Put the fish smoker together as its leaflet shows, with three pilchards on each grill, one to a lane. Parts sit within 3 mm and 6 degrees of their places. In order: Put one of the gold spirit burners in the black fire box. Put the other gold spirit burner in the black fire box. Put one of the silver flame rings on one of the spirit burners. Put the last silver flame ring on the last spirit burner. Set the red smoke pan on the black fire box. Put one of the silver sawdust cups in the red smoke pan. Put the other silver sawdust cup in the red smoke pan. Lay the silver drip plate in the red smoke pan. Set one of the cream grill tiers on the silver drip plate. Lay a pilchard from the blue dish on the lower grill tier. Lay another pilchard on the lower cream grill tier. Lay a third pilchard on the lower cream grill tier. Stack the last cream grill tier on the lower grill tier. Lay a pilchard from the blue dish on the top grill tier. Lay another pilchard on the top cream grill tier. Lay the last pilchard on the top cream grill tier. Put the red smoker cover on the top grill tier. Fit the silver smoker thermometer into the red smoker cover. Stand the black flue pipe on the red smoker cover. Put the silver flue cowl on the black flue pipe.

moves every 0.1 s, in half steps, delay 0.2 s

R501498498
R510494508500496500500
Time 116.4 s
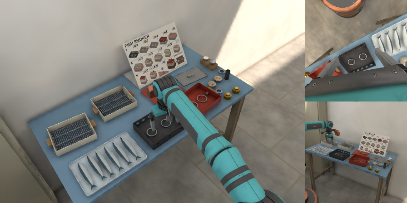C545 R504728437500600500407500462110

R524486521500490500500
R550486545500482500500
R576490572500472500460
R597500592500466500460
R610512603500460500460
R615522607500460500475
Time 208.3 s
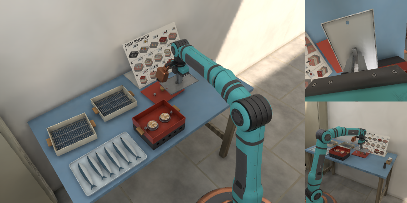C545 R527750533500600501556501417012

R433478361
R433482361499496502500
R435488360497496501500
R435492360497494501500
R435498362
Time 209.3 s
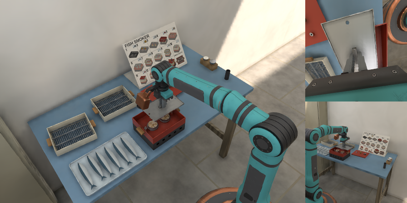C545 R501747482500600501560501420012

R484528467
R495516483
R498508493500500500500
R501500496
hold
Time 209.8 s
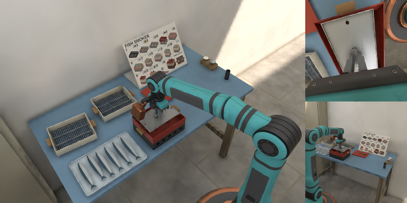C545 R497753473499600500561501421012

hold
hold
hold
hold
R504496501
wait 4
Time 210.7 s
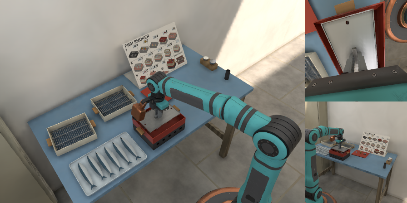C545 R497753473500600500561500421012

R503506499
R503516499
R503530499
R503536499
R503534497
R501524498
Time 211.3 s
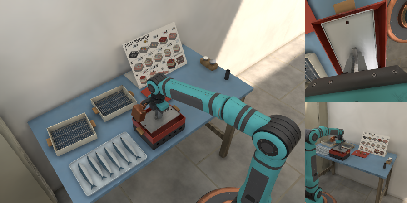C545 R497756473500600500561501421012

hold
hold
hold
R503498499
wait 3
R503500499500500500512
hold
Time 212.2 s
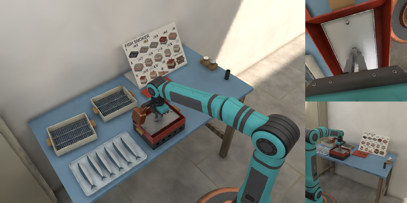C545 R497760473500600500561501421012

hold
hold
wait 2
R497478501
R492458506
R469438523
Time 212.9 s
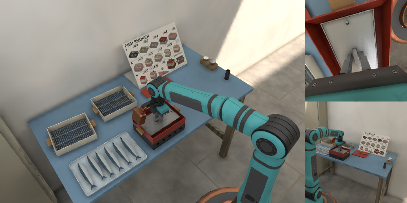C545 R497761473500600500561500421024

R443430541500502500540
R413440560500504500540
R395456575500504500539
R384472582500504500500
R379482584
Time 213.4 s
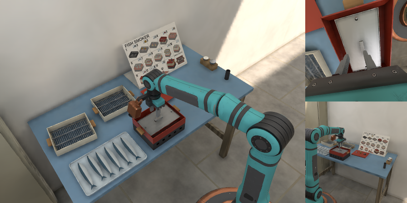C545 R490751478500600500561500421053

R378490586500504500500
R376496585
R377502588502504501500
R378508586
R378512586501504503500
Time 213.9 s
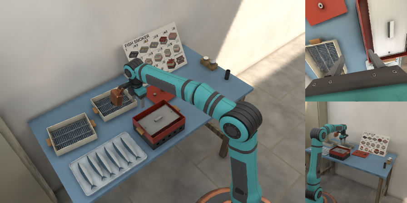C545 R468748494500600500559500419070

R379518584
R383524584500504500500
R389530579
R406536566500504500500
R426540552
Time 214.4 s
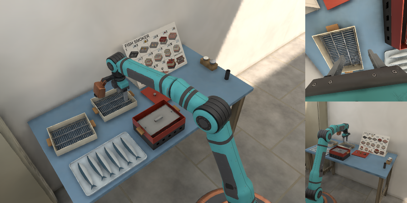C545 R444750510500600500557500418070

R452536534
R474526520
R488516510
hold
R500500500
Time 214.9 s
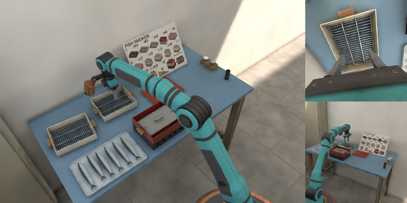C545 R430758520500600500555500417070

hold
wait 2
R503512499
R504528499
R504556499
R504576499502500501500
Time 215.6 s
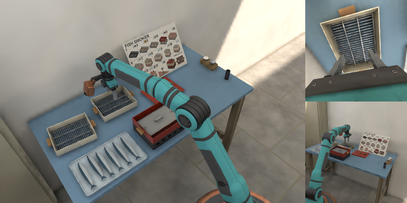C545 R430759521500600500556500417070

R503586499
R503584499
R503566499
R503546499
R503524499
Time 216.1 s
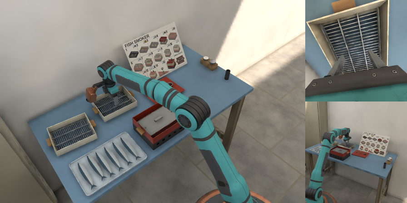C545 R430772521500600501556501417070

hold
hold
R503498499500500500460
R503496499500500500460
R503496499500500500460
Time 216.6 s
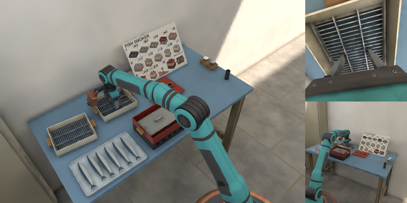C545 R430779521500600501556501417070

R503496499500500500490
R503496499500500500490
R503496499500500500490
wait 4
R503476499
R506452496
R517414489500498500500
R531386479
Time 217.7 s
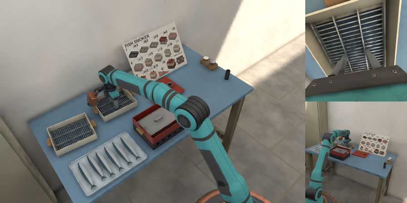C545 R430779521500600501556500417057

R551372465
R567374454499498502500
R585388441500496500500
R599402431
R608420424500496500500
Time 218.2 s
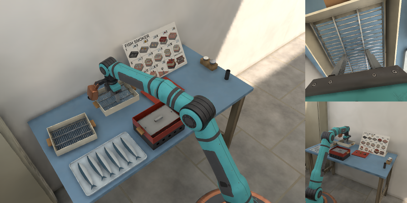C545 R436761517500600501556500417057

R614434420
R619446417
R621456416500498500500
R624466415
R625476413500496500500
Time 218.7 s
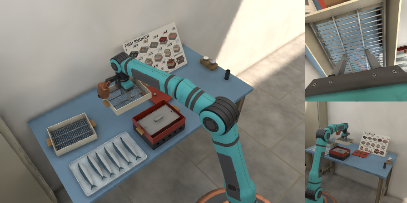C545 R452747505500600501558501419057

R625486411
R625492411
R622502414500498500500
R616512420
R599524431498496499500
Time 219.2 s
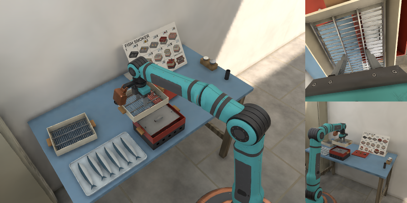C545 R477743487499600501560501420057

R579532445
R554530462
R534524476
hold
hold
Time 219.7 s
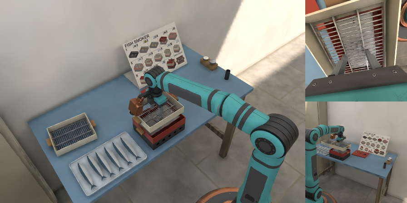C545 R494747475499600501561501421057

hold
hold
R503504499
R503512499502500501500
R503524499
R501530498
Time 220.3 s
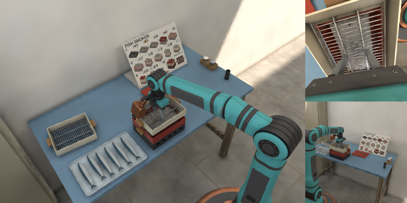C545 R497750473500600500561500421057

R501526498
R500518500
R503508499
R503502499
hold
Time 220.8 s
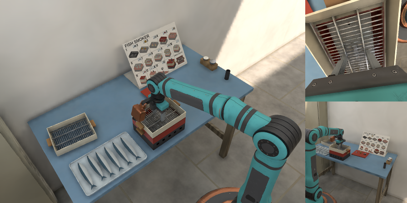C545 R497755473499600501561501421057

hold
hold
R503500499500500500511
hold
hold
hold
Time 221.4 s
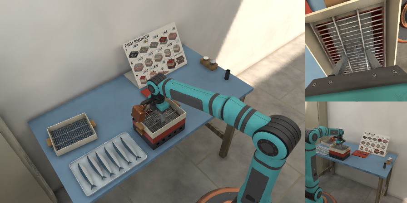C545 R497756473500600501561501421067

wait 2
R501480498502504501500
R501460498502508501500
R496436494500520500500
R489420490500532500500
R476416483500542500500
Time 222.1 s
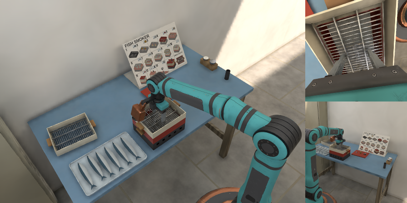C545 R497753473500600501560501420068

R464418475500548500500
R451430464500550500500
R441442458500552500470
R433458450500552500500
R429470449500552500500
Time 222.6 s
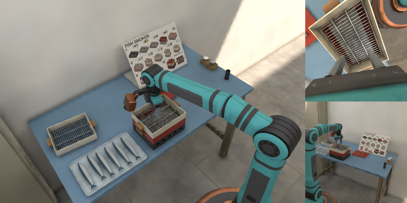C545 R492740470500600501539501408068

R426482446499552502500
R424494445499552502500
R424506445499552502500
R424516445499552502500
R428526447500552500500
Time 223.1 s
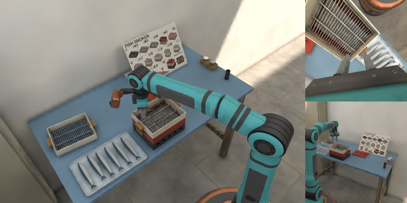C545 R477735460501600501502501400038

R431534450500552500500
R434544453500552500500
R440552455499552502500
R448562460499552502500
R456572467499552502500
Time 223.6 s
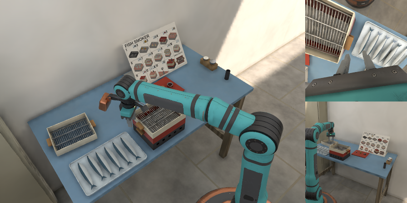C545 R463741451501600501468501405038

R466580475499552502500
R477586481500552500500
R490588488500550500500
R496586494500548500500
R499576496502542501500
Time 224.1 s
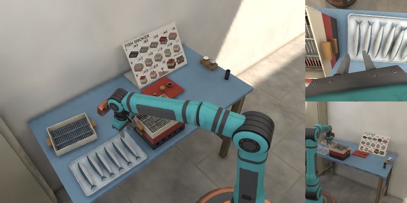C545 R455755445501600500438501421038

R501564498502536501500
R503548499500524500500
R503532499499516502500
R503518499
hold
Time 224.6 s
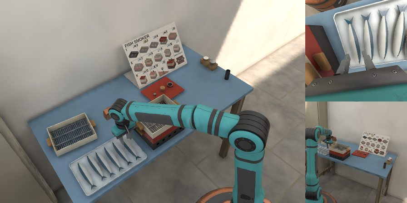C545 R455769445501600500421501439038

hold
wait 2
R502508501
R504518501
R504534501502498501500
R504542501
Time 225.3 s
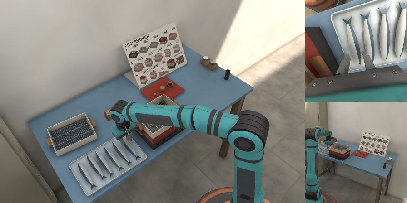C545 R455771445500600500419500441038

R503540499
R503530499
R503514499500500500500
hold
R503500499
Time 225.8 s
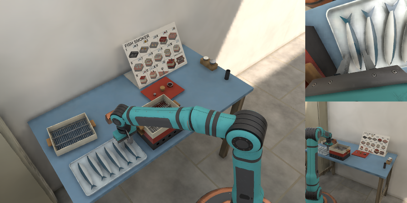C545 R455778445500600500420501440038

R503498499500500500497
R503498499500500500496
hold
R502496501500500500497
hold
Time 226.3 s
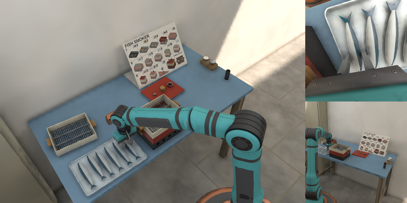C545 R455779445500600500420501440034

R502496501500500500497
hold
hold
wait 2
R501476498
R501452498500502500500
